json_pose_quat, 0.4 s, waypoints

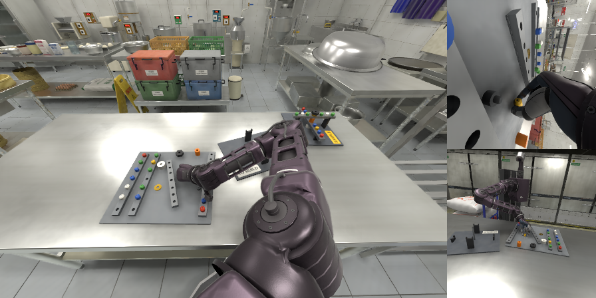R 448 -277 19, 46 -53 -71, 76 65 0, 7, tips 13 24 105, 13 50 106, 5 37 60, -8 34 53, -17 34 48. Base. Head -52 44. Camera 101 -68 531, 44 -57 -70, -79 -61 0
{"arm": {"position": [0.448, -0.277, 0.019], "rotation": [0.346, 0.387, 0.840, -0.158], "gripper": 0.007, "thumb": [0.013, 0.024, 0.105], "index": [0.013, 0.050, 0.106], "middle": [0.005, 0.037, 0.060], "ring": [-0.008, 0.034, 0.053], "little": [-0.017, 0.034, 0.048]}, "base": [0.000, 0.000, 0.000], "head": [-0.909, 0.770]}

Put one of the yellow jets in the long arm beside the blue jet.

{"arm": {"position": [0.449, -0.274, 0.035], "rotation": [0.333, 0.391, 0.844, -0.152], "gripper": 0.000, "thumb": [0.013, 0.027, 0.105], "index": [0.013, 0.047, 0.105], "middle": [0.005, 0.037, 0.059], "ring": [-0.008, 0.035, 0.053], "little": [-0.017, 0.033, 0.048]}, "base": [0.000, 0.000, 0.001]}
